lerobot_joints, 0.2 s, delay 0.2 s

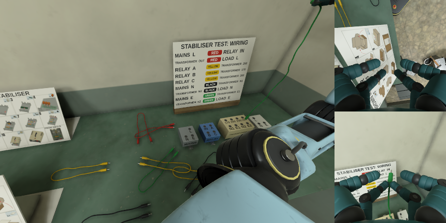R joints 114 116 -32 94 63 -94 89, 129 -727 621, 63 -72 -28, -75 -66 0, 33, tips 19 -24 109, 19 24 109, -19 7 129, -19 -10 130. L joints 132 62 -118 97 110 -98 -16, 459 331 331, 0 0 -100, -67 74 0, 32, tips 19 24 109, 19 -24 109, -19 -17 131, -19 16 131. Torso joints 772. Base. Head -46 44. Camera 109 -60 626, 51 -52 -69, -72 -70 0
{"right_j1.pos": 113.8, "right_j2.pos": 115.7, "right_j3.pos": -31.8, "right_j4.pos": 93.7, "right_j5.pos": 63.3, "right_j6.pos": -94.5, "right_j7.pos": 88.7, "right_grip.pos": 29, "right_thumb_x.pos": 18.6, "right_thumb_y.pos": -24.3, "right_thumb_z.pos": 108.9, "right_index_x.pos": 18.6, "right_index_y.pos": 24.4, "right_index_z.pos": 109.3, "right_middle_x.pos": -18.6, "right_middle_y.pos": 6.8, "right_middle_z.pos": 128.6, "right_ring_x.pos": -18.6, "right_ring_y.pos": -10.2, "right_ring_z.pos": 130.3, "left_j1.pos": 132.3, "left_j2.pos": 62.2, "left_j3.pos": -118.1, "left_j4.pos": 97.3, "left_j5.pos": 109.8, "left_j6.pos": -98.0, "left_j7.pos": -16.0, "left_grip.pos": 28, "left_thumb_x.pos": 18.6, "left_thumb_y.pos": 23.8, "left_thumb_z.pos": 109.4, "left_index_x.pos": 18.6, "left_index_y.pos": -24.1, "left_index_z.pos": 109.1, "left_middle_x.pos": -18.6, "left_middle_y.pos": -16.5, "left_middle_z.pos": 130.7, "left_ring_x.pos": -18.6, "left_ring_y.pos": 16.3, "left_ring_z.pos": 130.6, "t1.pos": 771.6, "forward.pos": 0.0, "left.pos": 0.0, "turn_left.pos": 0.0, "pan.pos": -45.8, "tilt.pos": 43.5}

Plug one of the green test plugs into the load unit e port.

{"right_j1.pos": 107.3, "right_j2.pos": 121.6, "right_j3.pos": -20.3, "right_j4.pos": 84.3, "right_j5.pos": 52.3, "right_j6.pos": -93.1, "right_j7.pos": 81.4, "right_grip.pos": 29, "right_thumb_x.pos": 18.6, "right_thumb_y.pos": -24.4, "right_thumb_z.pos": 109.0, "right_index_x.pos": 18.6, "right_index_y.pos": 24.5, "right_index_z.pos": 109.4, "right_middle_x.pos": -18.6, "right_middle_y.pos": -6.6, "right_middle_z.pos": 121.1, "right_ring_x.pos": -18.6, "right_ring_y.pos": 1.8, "right_ring_z.pos": 124.7, "left_j1.pos": 132.3, "left_j2.pos": 62.3, "left_j3.pos": -118.1, "left_j4.pos": 97.4, "left_j5.pos": 109.7, "left_j6.pos": -97.9, "left_j7.pos": -15.9, "left_grip.pos": 29, "left_thumb_x.pos": 18.6, "left_thumb_y.pos": 24.0, "left_thumb_z.pos": 109.5, "left_index_x.pos": 18.6, "left_index_y.pos": -24.4, "left_index_z.pos": 109.3, "left_middle_x.pos": -18.6, "left_middle_y.pos": -16.5, "left_middle_z.pos": 130.7, "left_ring_x.pos": -18.6, "left_ring_y.pos": 16.2, "left_ring_z.pos": 130.6, "t1.pos": 772.4, "forward.pos": 0.1, "left.pos": 0.1, "turn_left.pos": 0.0, "pan.pos": -45.6, "tilt.pos": 43.5}
